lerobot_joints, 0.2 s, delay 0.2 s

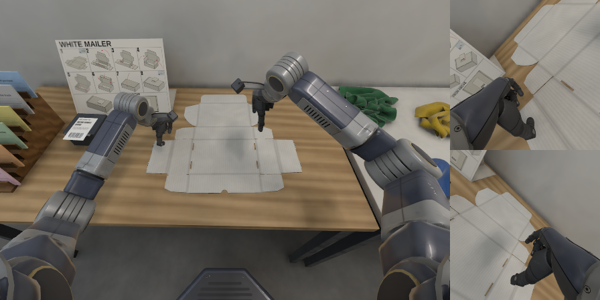R joints 27 73 -67 84 47 -85 41, 593 -109 935, -7 -1 -100, 99 10 -7, 55, tips 15 -1 125, 16 94 126, 6 44 74, -10 40 66, -21 39 59. L joints 34 52 -54 71 37 -76 8, 612 227 812, -14 3 -99, -98 16 15, 34, tips 16 -13 114, 15 -80 113, 6 -43 74, -10 -40 66, -22 -39 60. Torso joints 522. Base. Head 0 52. Camera 111 0 1376, 62 0 -79, 0 -100 0
{"right_j1.pos": 27.5, "right_j2.pos": 72.6, "right_j3.pos": -67.2, "right_j4.pos": 83.8, "right_j5.pos": 46.8, "right_j6.pos": -84.9, "right_j7.pos": 40.6, "right_grip.pos": 57, "right_thumb_x.pos": 15.4, "right_thumb_y.pos": -1.3, "right_thumb_z.pos": 124.9, "right_index_x.pos": 15.5, "right_index_y.pos": 93.5, "right_index_z.pos": 125.9, "right_middle_x.pos": 6.0, "right_middle_y.pos": 43.7, "right_middle_z.pos": 73.7, "right_ring_x.pos": -9.6, "right_ring_y.pos": 40.2, "right_ring_z.pos": 65.6, "right_little_x.pos": -21.3, "right_little_y.pos": 39.1, "right_little_z.pos": 59.2, "left_j1.pos": 34.5, "left_j2.pos": 51.9, "left_j3.pos": -53.5, "left_j4.pos": 71.3, "left_j5.pos": 36.7, "left_j6.pos": -75.6, "left_j7.pos": 7.8, "left_grip.pos": 36, "left_thumb_x.pos": 15.7, "left_thumb_y.pos": -12.7, "left_thumb_z.pos": 113.8, "left_index_x.pos": 15.4, "left_index_y.pos": -80.4, "left_index_z.pos": 113.2, "left_middle_x.pos": 5.9, "left_middle_y.pos": -43.2, "left_middle_z.pos": 74.4, "left_ring_x.pos": -10.0, "left_ring_y.pos": -40.0, "left_ring_z.pos": 66.4, "left_little_x.pos": -21.5, "left_little_y.pos": -38.9, "left_little_z.pos": 59.8, "t1.pos": 521.7, "forward.pos": 0.0, "left.pos": 0.0, "turn_left.pos": 0.0, "pan.pos": -0.1, "tilt.pos": 51.6}

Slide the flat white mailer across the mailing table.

{"right_j1.pos": 38.4, "right_j2.pos": 65.6, "right_j3.pos": -69.1, "right_j4.pos": 74.6, "right_j5.pos": 50.7, "right_j6.pos": -73.9, "right_j7.pos": 19.1, "right_grip.pos": 31, "right_thumb_x.pos": 16.5, "right_thumb_y.pos": 18.0, "right_thumb_z.pos": 114.5, "right_index_x.pos": 15.6, "right_index_y.pos": 80.1, "right_index_z.pos": 120.0, "right_middle_x.pos": 6.0, "right_middle_y.pos": 43.7, "right_middle_z.pos": 73.2, "right_ring_x.pos": -9.7, "right_ring_y.pos": 40.4, "right_ring_z.pos": 65.5, "right_little_x.pos": -21.5, "right_little_y.pos": 39.1, "right_little_z.pos": 58.9, "left_j1.pos": 34.7, "left_j2.pos": 50.6, "left_j3.pos": -54.1, "left_j4.pos": 70.8, "left_j5.pos": 35.8, "left_j6.pos": -74.0, "left_j7.pos": 7.7, "left_grip.pos": 34, "left_thumb_x.pos": 14.8, "left_thumb_y.pos": -11.8, "left_thumb_z.pos": 111.5, "left_index_x.pos": 14.5, "left_index_y.pos": -82.0, "left_index_z.pos": 112.5, "left_middle_x.pos": 5.9, "left_middle_y.pos": -44.2, "left_middle_z.pos": 74.4, "left_ring_x.pos": -10.0, "left_ring_y.pos": -40.0, "left_ring_z.pos": 65.4, "left_little_x.pos": -20.5, "left_little_y.pos": -38.9, "left_little_z.pos": 59.8, "t1.pos": 521.3, "forward.pos": -0.2, "left.pos": 0.3, "turn_left.pos": 0.0, "pan.pos": 0.0, "tilt.pos": 51.6}
